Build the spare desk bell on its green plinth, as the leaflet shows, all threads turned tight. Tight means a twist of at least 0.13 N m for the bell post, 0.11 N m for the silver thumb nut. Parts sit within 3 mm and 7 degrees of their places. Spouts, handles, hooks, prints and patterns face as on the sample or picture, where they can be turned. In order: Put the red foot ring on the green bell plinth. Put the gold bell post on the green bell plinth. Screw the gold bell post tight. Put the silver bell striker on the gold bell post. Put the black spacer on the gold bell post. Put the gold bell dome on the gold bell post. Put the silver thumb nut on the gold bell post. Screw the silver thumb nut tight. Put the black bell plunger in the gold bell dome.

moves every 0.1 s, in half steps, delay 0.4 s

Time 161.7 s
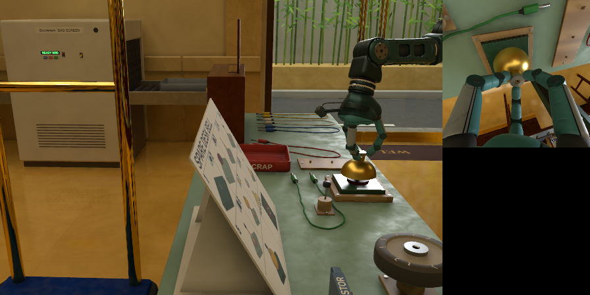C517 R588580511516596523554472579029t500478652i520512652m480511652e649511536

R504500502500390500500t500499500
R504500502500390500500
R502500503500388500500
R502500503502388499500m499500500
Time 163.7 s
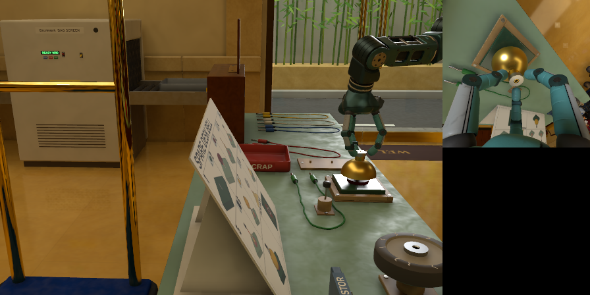C517 R588580512506596473523472407035t500474652i522513652m477513652e649510536

R499500496500408500500
R498498497499428503500
R500500500499460503500
R501500502500486500500
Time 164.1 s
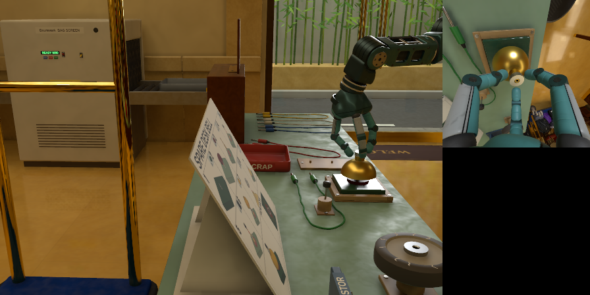C517 R587580512524596487584472454035t500474652i522513652m477513652e649510536

hold
hold
Rt500501500i498499500m502499500
R502500499500502500500t500504500i496498500m504498500
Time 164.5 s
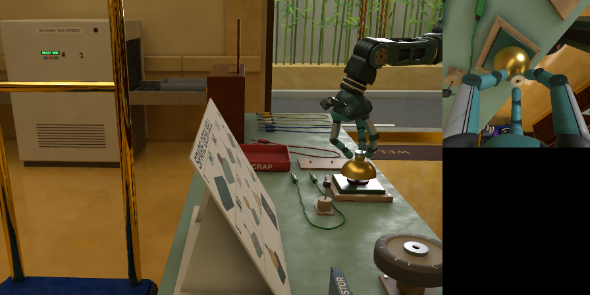C517 R587580511527596501596473503035t500474652i522513652m477513652e649511536

R502500499500504500500
R500500500500504500500t500504500i496498500m504498500
R500500500500506500500t500504501i501500500m504498500
R500500500500512500500i501500500m504498500
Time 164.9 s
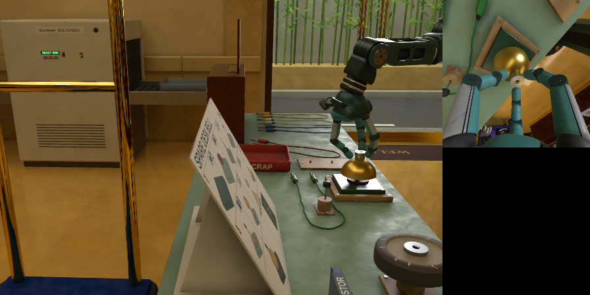C517 R587580511527596501596473503032t500476652i521512652m479512652e649511536

R501500502500532500500t500499500m502499500
R502500503500556500500t500503498i493496498m504497498
R503502505500582500500t500507496i489494496m509495495
R502500506500602500500t500506497i493496497m507496496
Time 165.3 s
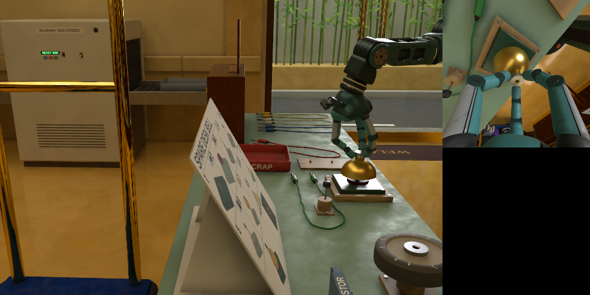C517 R587580511527596499596473498026t500480653i520512653m482510653e649511536

R503500505499610498500t500506497i493496497m507496496
R502500503499610498500t500507497i492495496m509495495
R504500502502610499500t500508497i491495496m510494495
R506498501502612499500t500509497i490494495m511493495
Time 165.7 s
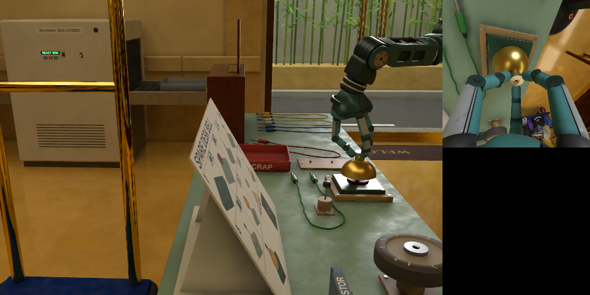C517 R588580512522596484580473446023t500480652i518510652m483510652e649512536

R506498501500612500500m511493494
R507500500500610500500i490494495m511493494
R506500498499610498500t500509496i490493495m511493494
R505500497499610498500m511492494
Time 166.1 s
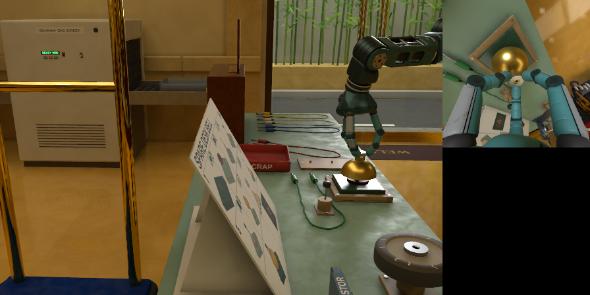C517 R588581512507596473524472407023t500480652i518510652m484509652e649511536

R505500497499610498500
R505500494500610500500
R504500495500612500500m511492494
R503500493500610500500m511492494
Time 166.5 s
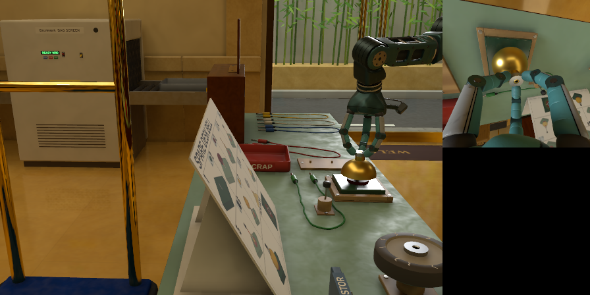C517 R588581512485596477448472420023t500480652i517510652m484509652e648510536

R500498493497610499500m511492494
R500498493498610501500i490493495m511492494
R498500494498612501500m511491494
R497500492498612501500i490493495m511491494
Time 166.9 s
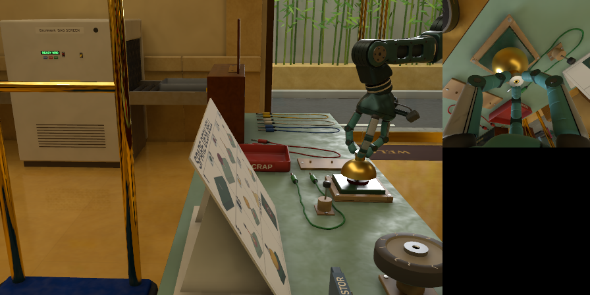C517 R588581512472596496405472484022t500481652i517510652m483510652e648510536

R496500493498612501500i490493495m511491494
R497500495498610501500i490493495m511491494
R495500496498610501500i490493495m511491494
R493500497499612503500i489493495m511491494
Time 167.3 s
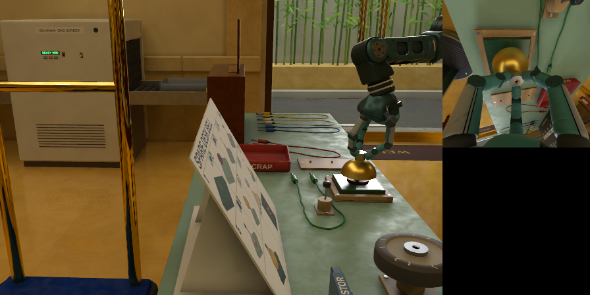C517 R588581512478596517424472559023t500481652i518510652m483510652e648510536

R493500497501612502500i489493495m511491494
R493500500501608502500i489493495m510491494
R493500500499592503500m510491494
R494500499499572503500m510491494
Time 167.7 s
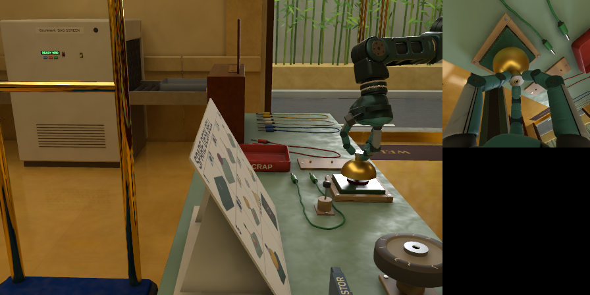C517 R588581511499596527492473596023t500481652i518510652m484509652e648510536

R494498499501542502500m510491494
Rm510491494
Ri489493494m510491494
Ri489493495m510491494
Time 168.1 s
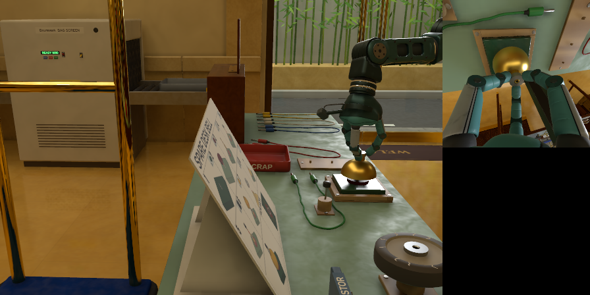C517 R588581511517596521558473577023t500481652i518510652m484509652e649511536

R499500498500500500500i489492495m510491494
Rm510491494
R499500498i489492494m510491494
Ri489492494m510491494
Rt500507497i491493495m508492495
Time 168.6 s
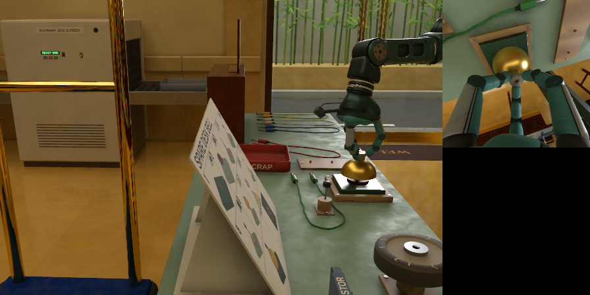C517 R588581511520596519567472569023t500481652i518510652m484509652e649511536

R499500498501498502500t500503499i496497498m504497498
R497498499502496503500t500499500i500500501m499500500
Rt500499500i501500500
R497500499501494502500t500498500i501501500m499501500
R499500498501472502500t500498500i501501499m498501500
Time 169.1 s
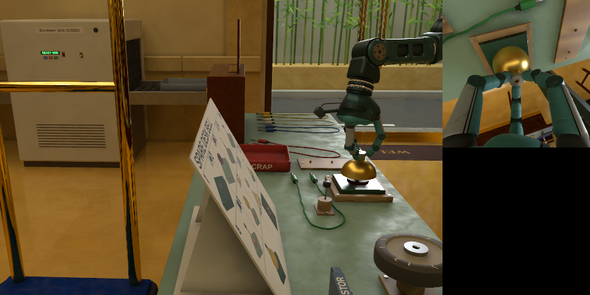C517 R588581511520596519567472569023t500481652i518511652m484509652e649511536

R500500500501448502500t500497500i502501500m497502500
R503500501500422500500i502501500
R504500499500400500500t500498500m497502500
R504500499500390500500t500498500
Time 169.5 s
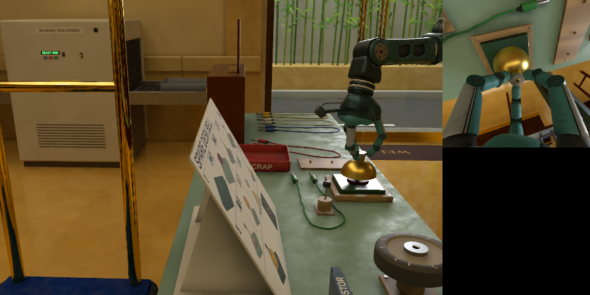C517 R588581511518596520563473572028t500479652i521512653m482510652e649511536

R506500501500390500500
R504500502500390500500
R502500503500388500500
R502500503500388500500
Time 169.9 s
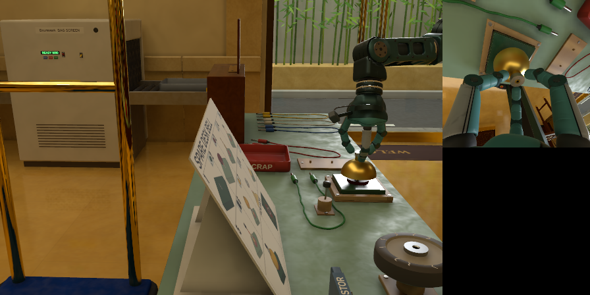C517 R588581511502596527509473596033t500476652i523513653m479512652e649511536

R502498503500390500500
R502498506502390499500
R501500504502388499500
R501500504500388500500
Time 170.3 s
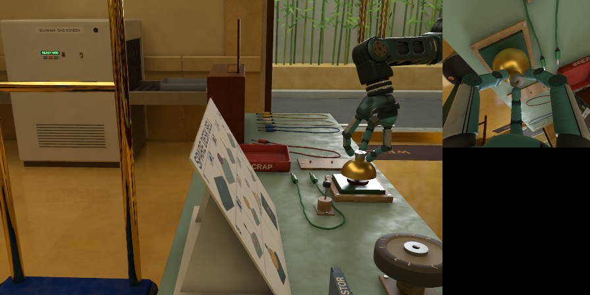C517 R588581511479596518428472564035t500475652i523513653m478513652e649511536

R499500503500390500500
R499500503500390500500
R498500501500388500500
R497500502501388502500
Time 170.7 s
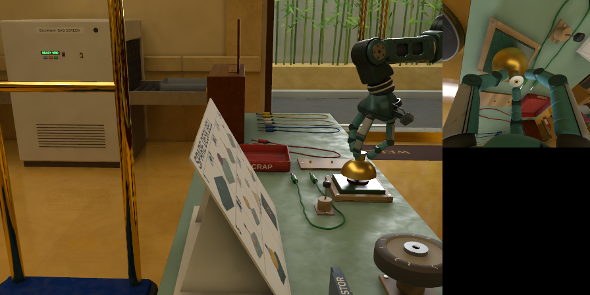C517 R588581512472596500404472500035t500475652i523513653m478513652e648509536

R497500502501388502500
R498500501502388499500
R497500499502388499500
R496500498501390502500
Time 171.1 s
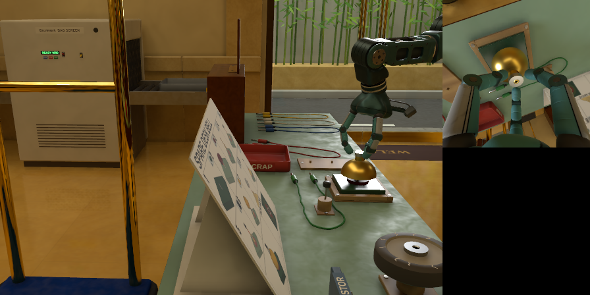C517 R588581512481596479435472429035t500475652i523513653m478513652e648509536

R496502498501390502500
R496500498500388500500
R498500497500388500500
R498500497500390500500
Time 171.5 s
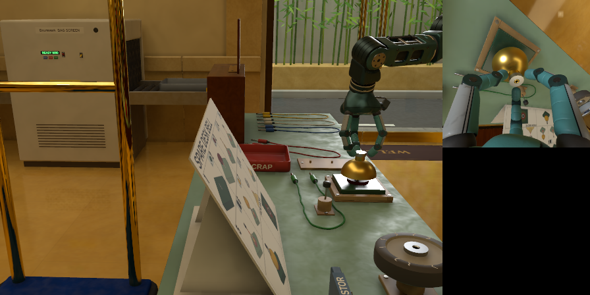C517 R588581512505596473518472406035t500475652i523513653m478513652e648510536

R499500496500390500500
R497500495498404501500
R498500497499424503500
R500500500501454502500
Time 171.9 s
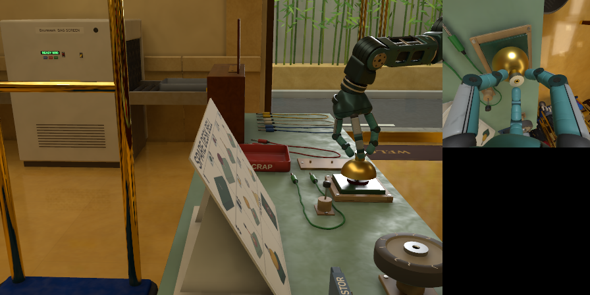C517 R588581512522596483577472442035t500475652i523513653m478513652e648510536

R501500502500482500500
R500500500
hold
Ri498499500m501499500
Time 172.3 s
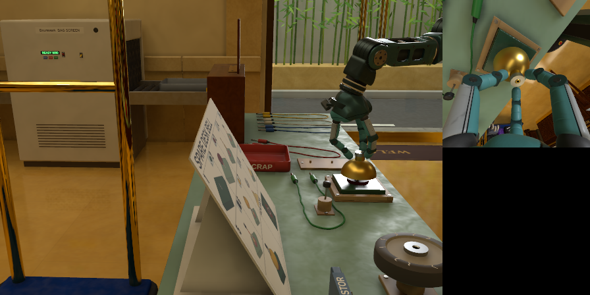C517 R587581511527596500596473500035t500475652i523513653m478513652e649511536

Rt500504501i495497500m504498500
hold
R501500502500502500500t500504500i495497499m504497500
R500500500500504500500t500506500i499499499m504497500
R500500500500506500500t500506500m501500500
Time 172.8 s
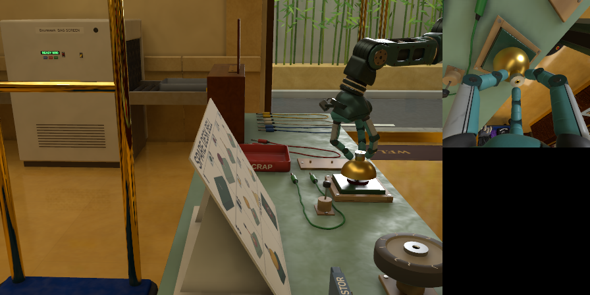C517 R587581511527596501596473503035t500475652i523513653m478513652e649511536

R500500500500510500500t500501499i498499499m502499499
R501500502500528500500t500506496i489494495m510494495
R502500503500552500500t500513493i480489490m519489490
R502500503500580500500t500519490i474485484m525486484
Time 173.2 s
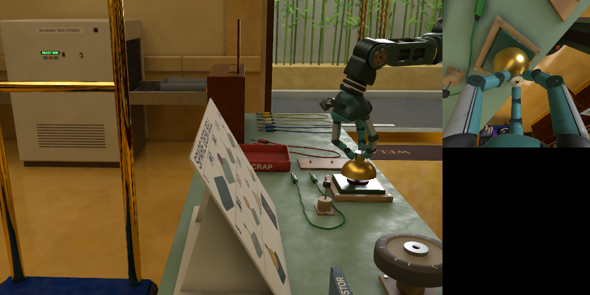C517 R587581512527596500596473502025t500480653i519511653m482511653e649511536

R503498505500602500500t500518491i475486485
R505498504499612498500
R505498504499614498500m524487485
R507498503502614499500
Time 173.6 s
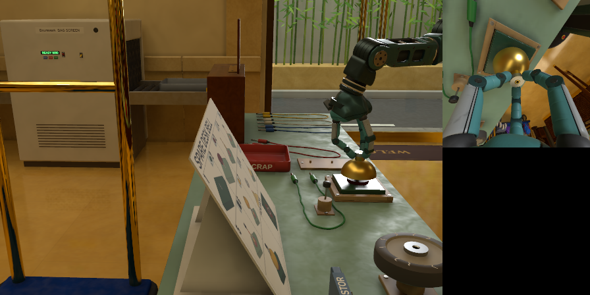C517 R587581512527596494594473481022t500482652i518510652m483510652e649511536

R507498500502614499500
R508498497499614498500
R508498497499612498500
R507498496499612498500
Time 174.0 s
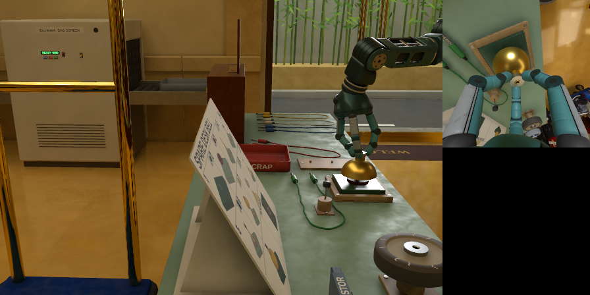C517 R587581512515596476552472420021t500482651i517510652m484510652e649511536

R505498494499614498500
R505498494498614501500
R504498492498612501500
R502498492497612499500
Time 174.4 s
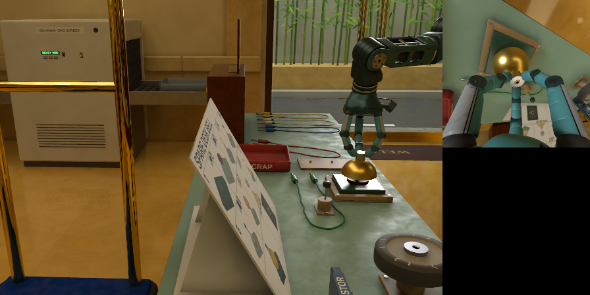C517 R588581512489596475464472411021t500483651i517510652m483510652e648510536

R499498491497614499500
R499498491498614501500
R497498492498614501500
R496498493498614501500
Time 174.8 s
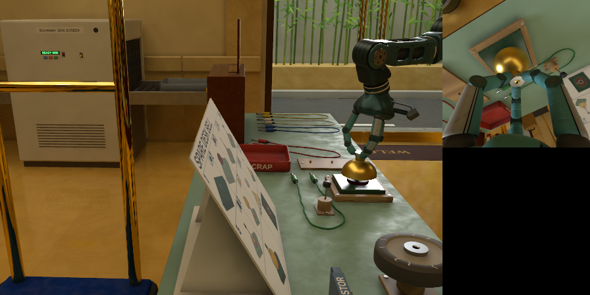C517 R588581512474596488414472458021t500483651i517510652m483510652e648510536

R495498496498614501500
R495498496498614501500t500516492m524487485
R493498497500612500500i475487485m524488485
R494498499500598500500i475487485m524488485
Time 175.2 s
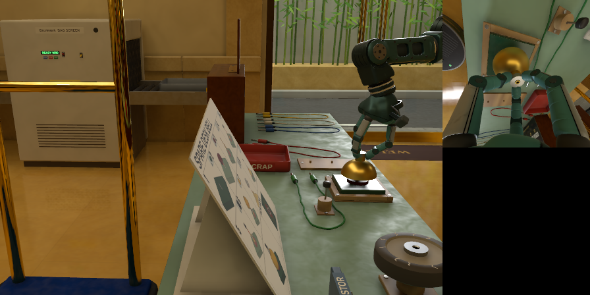C517 R589581511474596511411472537021t500483651i517510652m483510652e648510536

R496498501498578501500i475487485m524488485
R497498502499566503500i475487485m524488485
R497498502501564502500i475487485m524488485
R497498502500564500500i475487485m524488485
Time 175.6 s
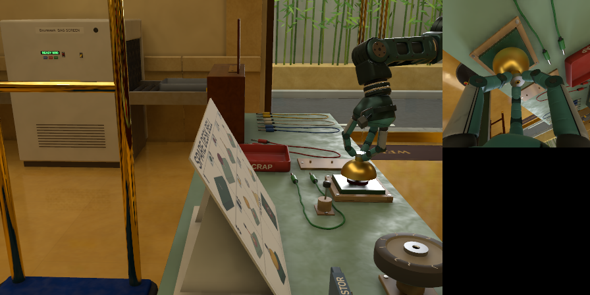C517 R588581511494596527477472593021t500483651i517510652m484509652e648510536

R497498502500564500500i475487485m524489486
R498498504500566500500i475487485m524489486
R498498504501564502500i475487485m524489486
R499498503501544502500i475487485m523489486
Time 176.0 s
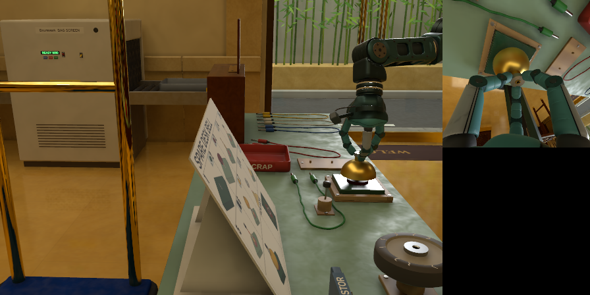C517 R588581511507596526526473593020t500483651i518510652m484509652e648511536

Ri475487485m524489486
R502498503502504499500i475487485m524489486
Ri474487485m524490486
Ri474487484m524490485
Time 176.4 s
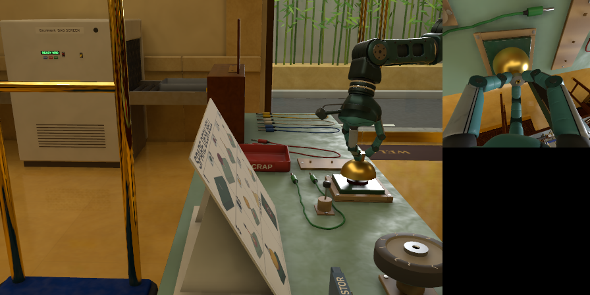C517 R587581511518596520564473572020t500483651i518510652m484509652e649511536

Rt500513493i478489487m521491488
Rt500506498i490495496m509496496
Rt500499500i500500501m499500500
Rt500499500i501500500
